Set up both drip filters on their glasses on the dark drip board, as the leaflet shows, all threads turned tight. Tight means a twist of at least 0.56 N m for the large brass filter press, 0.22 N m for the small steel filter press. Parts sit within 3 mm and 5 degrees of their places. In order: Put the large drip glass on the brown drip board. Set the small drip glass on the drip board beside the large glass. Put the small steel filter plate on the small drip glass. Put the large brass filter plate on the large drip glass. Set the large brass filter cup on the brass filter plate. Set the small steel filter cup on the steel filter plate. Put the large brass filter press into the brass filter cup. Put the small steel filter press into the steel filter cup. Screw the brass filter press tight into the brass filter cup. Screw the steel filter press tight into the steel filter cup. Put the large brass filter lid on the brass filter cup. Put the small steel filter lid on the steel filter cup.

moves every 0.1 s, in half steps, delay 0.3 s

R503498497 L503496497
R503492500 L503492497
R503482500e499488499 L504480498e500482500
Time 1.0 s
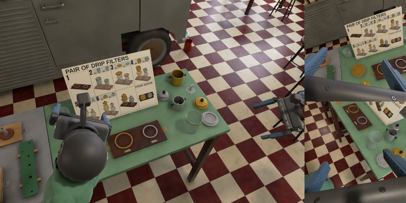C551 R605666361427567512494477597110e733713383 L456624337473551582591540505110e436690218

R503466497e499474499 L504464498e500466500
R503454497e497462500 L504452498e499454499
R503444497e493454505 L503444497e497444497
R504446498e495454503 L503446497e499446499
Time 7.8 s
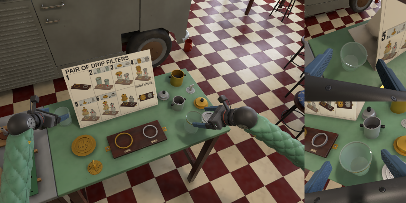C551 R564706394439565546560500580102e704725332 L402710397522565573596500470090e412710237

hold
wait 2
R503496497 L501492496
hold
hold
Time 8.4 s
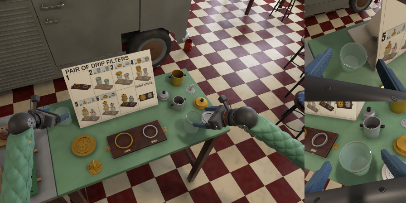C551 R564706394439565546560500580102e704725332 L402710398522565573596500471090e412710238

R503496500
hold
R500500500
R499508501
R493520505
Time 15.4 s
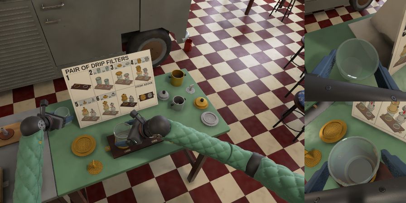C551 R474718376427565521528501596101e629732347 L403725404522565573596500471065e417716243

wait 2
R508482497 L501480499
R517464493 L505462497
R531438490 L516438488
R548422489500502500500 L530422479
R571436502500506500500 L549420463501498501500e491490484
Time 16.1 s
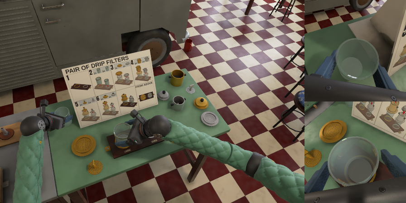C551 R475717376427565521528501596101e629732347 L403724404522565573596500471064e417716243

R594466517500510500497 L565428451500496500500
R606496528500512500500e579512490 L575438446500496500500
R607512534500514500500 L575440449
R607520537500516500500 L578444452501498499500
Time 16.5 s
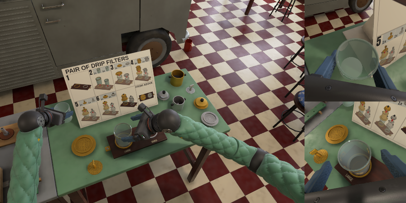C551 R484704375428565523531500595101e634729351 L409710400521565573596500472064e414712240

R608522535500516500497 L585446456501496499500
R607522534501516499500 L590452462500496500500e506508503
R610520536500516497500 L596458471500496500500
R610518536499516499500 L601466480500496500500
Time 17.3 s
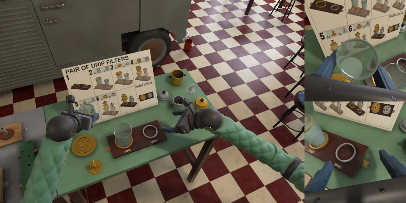C551 R531710390435566538551501586095e675732341 L445689383516564575598501478064e413711232

R608520535501516499497 L606498514501496499500e547542574
R607520534501516499500 L606500517501496499500e554544578
R607518534500514500500 L604500518500496500500e555540582
R605518532500514500500 L604498518500496500500
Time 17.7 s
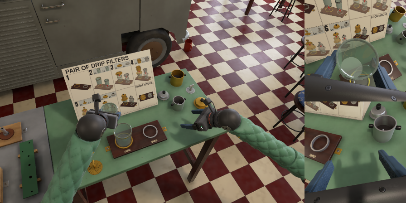C551 R554715398440566545561501580092e695731333 L468686383513565575598501482064e418716244

R597518530500514500500 L604504518500496500500
R572512522500512500500 L599518516500496500500
R547506513501508499497 L586538512500496500500
R522500506 L553568507
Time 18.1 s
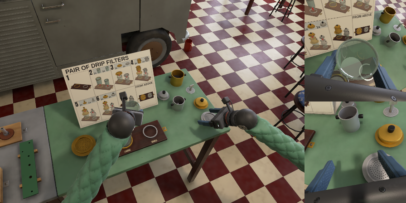C551 R580720406446566552570500571089e717725321 L493687388511564576599500486064e432727264

L520590502
L503596497
L498588496
L498562496
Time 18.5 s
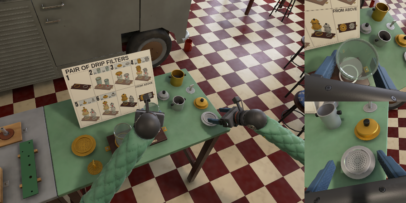C551 R589722409449566555573500568086e721723319 L508696391509565576599500488064e440733267

L500538497
L500516497
R500498497 L500504497
hold
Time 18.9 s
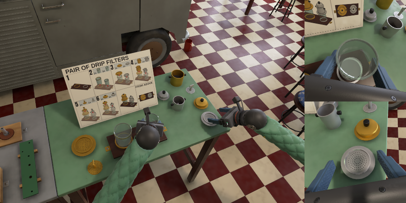C551 R588722409449566555573500568086e721723319 L509715391509565576599500488064e442738256

hold
hold
hold
R499498499
R497498497 L499498499
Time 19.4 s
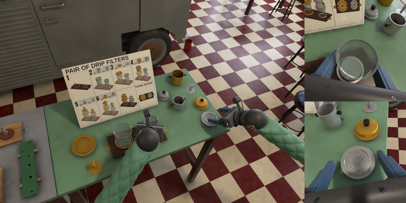C551 R588722409449566555573500568086e721723319 L509717391509565576599500488064e443739255

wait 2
L500496497
hold
R497502500 L500498497
R495510503 L500502497
R491522508 L500506497
R487536515 L500508497
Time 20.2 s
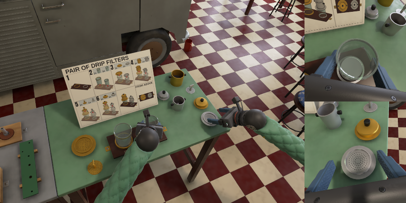C551 R588722409449566555573500568086e720723319 L509717391509565576599500488064e443739255

R487538515 L499508499
R489528509499498501500 L499508499
R493516505 L500506497
R497504500500500500500 L500504497
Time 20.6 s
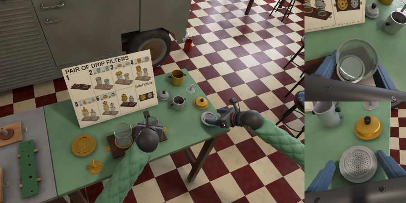C551 R586727411449566555573500568086e718726319 L509719391509565576599500488064e443739254

L500502497
hold
hold
R500498500500500500478 L500498497500498500524
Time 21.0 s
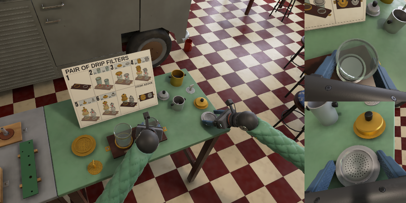C551 R585732413448566554573500569086e716727318 L509721391509565576599500488064e443740253

hold
hold
hold
hold
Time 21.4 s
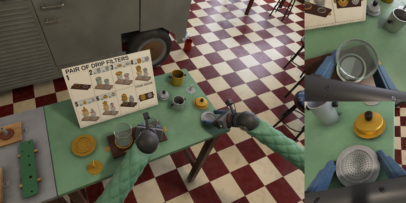C551 R585732413448566555573500569086e716727318 L509722391509565576599500488064e443740252

hold
R500484497 L498484493
R497468497 L498468485
R483446492500498500500 L496442472
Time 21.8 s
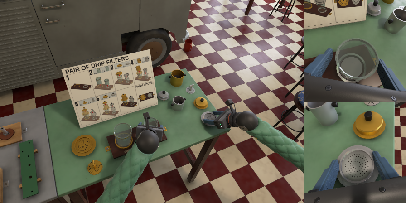C551 R585732413448566555573500569069e716727318 L509722391509565576599500489088e443740252

R460434485499494499500 L492422461500500500503
R434440478500492497500 L468420461
R412454472500490497500 L441428464500498500505
R403464470499488499500e421508555 L418444469500496500500
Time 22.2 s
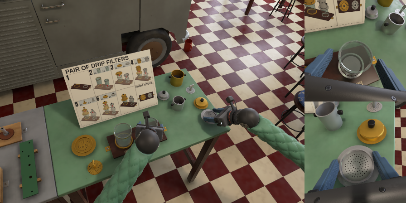C551 R582724412448566554572501569069e715726321 L508713387509565576599500489088e442738253

R402466469497488497500 L405456474497494500503
R405468468497488497500 L398468476497494500500
R406468467499486499500 L397476477500494500500
R403468467499486499500 L394486478500492500500
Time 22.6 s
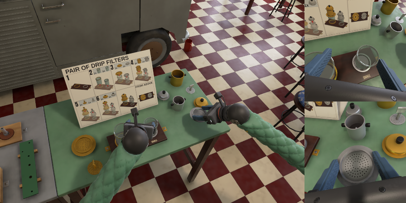C551 R563715407445568549566500575069e701728332 L494700380507565576600500491097e432731250

R405472468500488497500 L398496476497492500500
R403474467499488499500 L397506477499492501500
R409476470497488497500 L400514477499494501503e479474433
R409476470497486497500 L402524477499494501500e486480434
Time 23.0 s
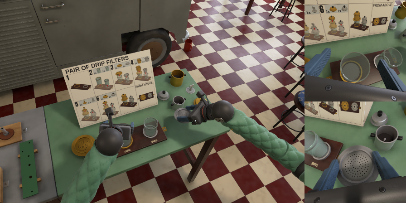C551 R542709400442570542559500581069e683728342 L471696375504566575600499496096e420721237

R406476470499488499500 L404532478499492501500e489480437
R409484470499488499500 L408544480499492501500
R421492472499490499500 L417552479499494499500
R449504482500494500500 L437568484500496500500
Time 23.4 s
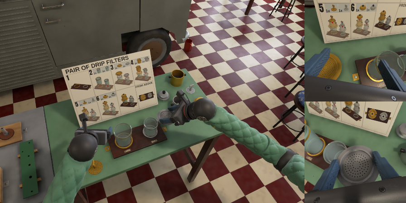C551 R521704394440572536551500586069e664727350 L449701370500567574600500500099e414714221

R480516493500496500500 L461574489499496501500
R500512497 L486560495
R504502498 L499538499
L501516499
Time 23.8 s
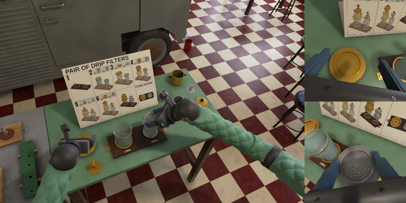C551 R506705389439572532546500589069e649726353 L432714367497567574600499504099e415712208

R501498499 L500502497
hold
hold
hold
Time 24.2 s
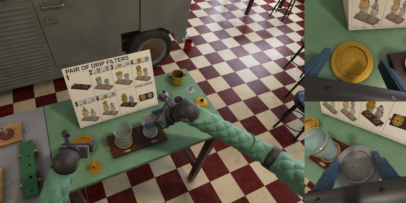C551 R506706389438572531545500589069e649726353 L431722367496568573600500505099e417715205

hold
R504496498 L506496500
R506496500
hold
hold
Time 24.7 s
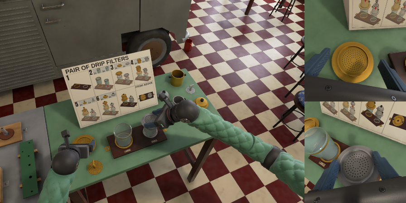C551 R506706389438572531545500589069e649726353 L431722367496568573600500505099e417715205

hold
R501502499 L503504503
R500506497501502501500 L502514507
R500508497 L502528513
R501504499 L501538517
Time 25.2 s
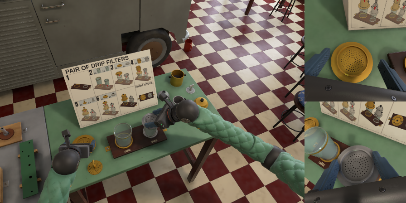C551 R506706389438572531545500589069e649726353 L431722367496568573600500505099e417715205

R499502501 L502534515
R496500502 L500522508
R499500499502500504500 L503508503
R503500497506500508500
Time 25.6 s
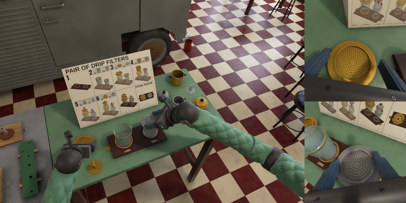C551 R506708389438572532546500589069e649727352 L431729370496568573600500505099e419718207

R505504497506500511500
R505506497505498510500
R506502500503500505500
hold
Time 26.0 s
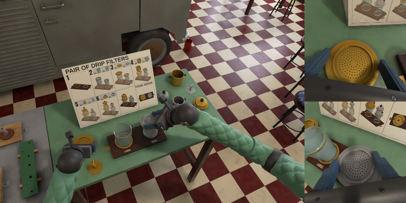C551 R505709389436569534546499589069e650729351 L431732371496568573600500505099e421719208

hold
R503498497500500500518 L501498499500500500477
hold
hold
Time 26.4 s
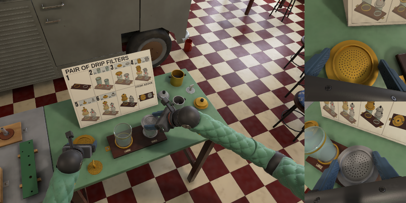C551 R506710389434566535546499589069e653731348 L431732371496568573600500505099e421719208

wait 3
R501496499
hold
hold
L500496497
hold
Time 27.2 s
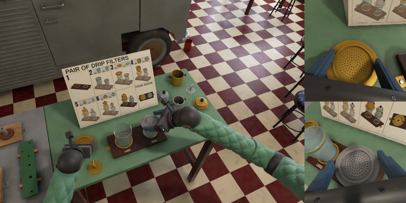C551 R506710389434566535546500589087e653731348 L431732371496568573600500505081e421720208

hold
hold
R508484497 L504484498
R515470495 L504466498
R530452503501498501500 L508440500
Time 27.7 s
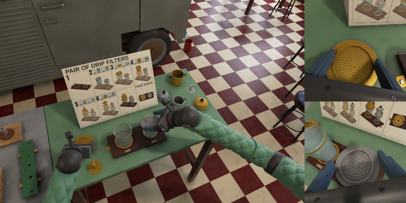C551 R506710389434566535546499589087e652731348 L431732371496568573600500505081e421719208

R543442517 L516420501499502501500
R549462550500498503500 L530408503499504501500
R545496578500496503503 L545408503497506500500
R545512594500496503500e535486509 L560416505497508500500
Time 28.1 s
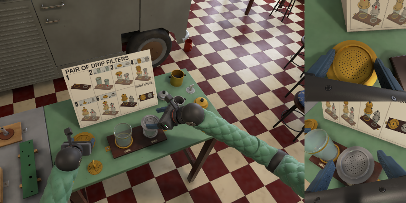C551 R510703390433566535545499589087e654729350 L432723371496568573600500505080e419718209

R545512597500496503500e530486508 L571422507496510499500
R543512595500496503500 L584438508494510500500
R545508594503496503500 L593456510494510500500
R545512594503496503500 L600476512496510499500
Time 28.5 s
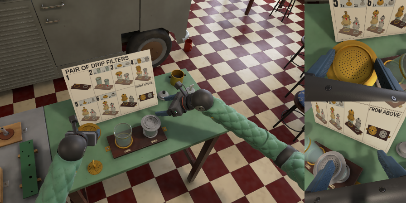C551 R520702407431565533543500590090e663724353 L442705372500569572600500500080e414712217

R546512595502496504500 L604486510497510500500
R545512594500496503500 L597500509497508500500
R545512594501496501503 L584508508497508500500
R545510597503496503500 L557518505497506500500
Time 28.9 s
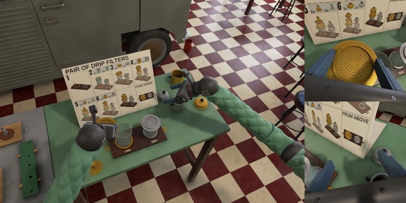C551 R529705428429563531540500592090e670720355 L462697375504572569600500493080e414713232

R545512591502496504500 L526520501
R545510591 L507512498
R543512593501498501500
R542512588503496503500e471482520
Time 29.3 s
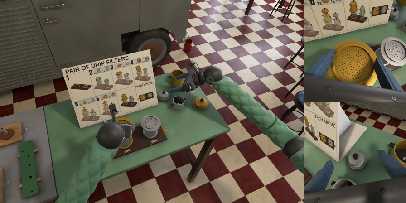C551 R538709449426561529536500593093e673715359 L477700377507574567599501488081e419718242

R540510581e467484519
R530508559500498503500
R519502536
R511498515 L503496497
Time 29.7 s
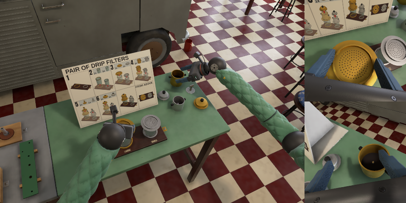C551 R548712471425560527534500594093e670709363 L477702377508574567599501488080e419719242

hold
hold
R501496499
hold
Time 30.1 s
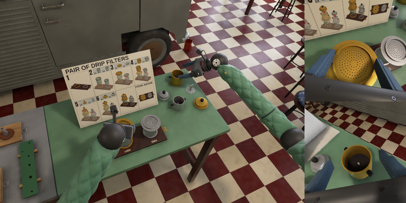C551 R551713476424559526533500594093e669708364 L477702377508574567599501488080e419719242

hold
R501498499
hold
R501496499
R501496499
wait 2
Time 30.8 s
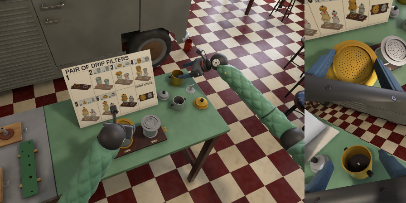C551 R550713476424559527533500594093e669708364 L477702377507574567599501488080e419719242

R497508500 L501502499499500499500
R490522502 L501506499
R483538504501502499500 L501508499
R481546507 L501506501
R482540505 L503502503
R487528502500502500500 L504500504
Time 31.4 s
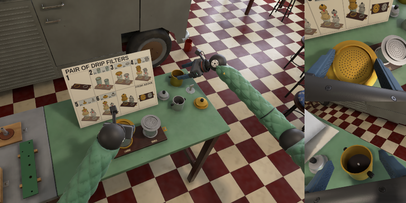C551 R549716477424559526533500594093e667709364 L477703377508574567599500488080e420719241

L503500503506502500500
R501500499 L501500499508502500500
L503502494511500499500
L503504494511500499500
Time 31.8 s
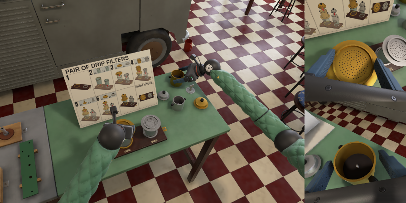C551 R545725478425560528534500594093e663711364 L477704378508574567599500488080e420720242

L503504494508500500500
L501498499
hold
R501498499500500500472 L503498500499500501518
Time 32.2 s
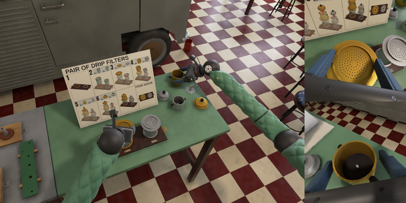C551 R545725478425560528535500594093e663711364 L478706377509569572599500487080e421721236

hold
L503498497500500500500
hold
hold
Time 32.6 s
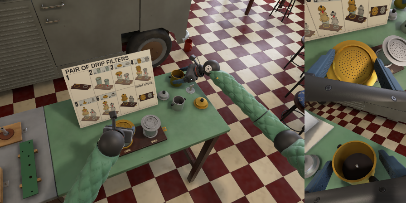C551 R545725478425560528535500594093e663711364 L477706377509568573599500488080e421722235

hold
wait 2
R504480498 L501484493
R501462496 L498468482500498500493
R492442476500498500500 L487454461500496500500
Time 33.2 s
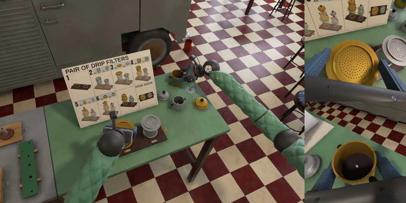C551 R545725478425560528535500594073e663711364 L478706377509568573599500488098e421722235

R480434450 L473456441500492500475
R469440427500496500500e500504497 L455488430500484500500
R461456411499496499500e495514493 L441524425499478501482
R460470410499496499500 L437544430497478500500e492480401
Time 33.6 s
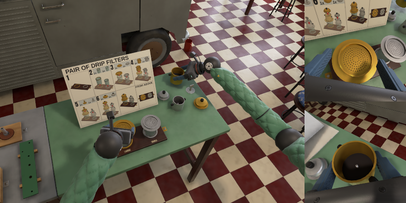C551 R543717475425560528534500594073e664709365 L475699372508568573599500490082e419719233

R460472413499496499500 L438544431497478500484e492472401
R460472413499496499500 L441542434499478501500e502480405
R458470409499496499500 L440544433499478501500
R457468407501496499500 L450536442499482501494
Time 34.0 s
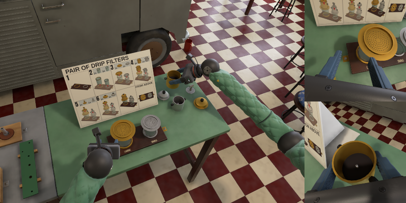C551 R535708457425561526532500595073e667711363 L462705356497569573600499504045e415713213

R454468405500494497500 L465524458499486501500
R449470404499494499500 L480514474
R448470408499496499500 L492504491500496500500
R445474408499496499500
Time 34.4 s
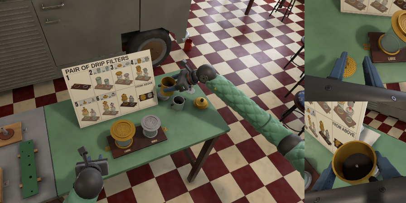C551 R525702437426562524530499595073e666713361 L450713343487569571598500519033e417710192

R441472407499494499500
R437474411e442508502
R434476412500496497500e435508501
R432478415500496497500
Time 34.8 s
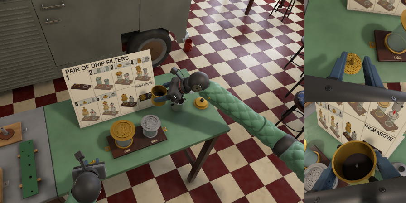C551 R513697417426564521527500596073e660715362 L448715341485569570598500522033e420711187

R429478417499494499500
R425480416
R425482419499496499500
R429484423501496499500
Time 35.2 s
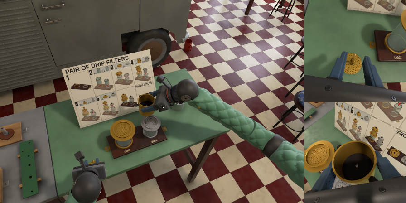C551 R498693399426565518523499597073e648716362 L448715341485569570598500522033e420711187

R429486423501494499500
R446498441
R470514465
R494518486e485516487
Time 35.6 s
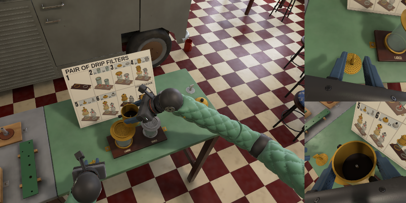C551 R481690382427566516520499598073e632715362 L448715341485570570598500522033e420711188

R501508496 L504496498
R501498499500500500500
hold
hold
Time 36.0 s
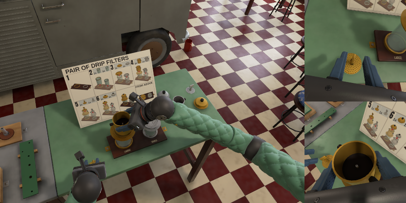C551 R475693375426566515519500598073e625717360 L448715341485569570598500521033e419711188

R503504500500498500500
R503510500
R503510500
R501506499
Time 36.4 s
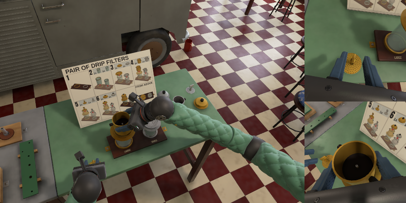C551 R474693375427566514519500598073e625717360 L448715341485569570598500522033e419711188

R499502499
R496500499
R499500499500500506500
R504500498502500510500
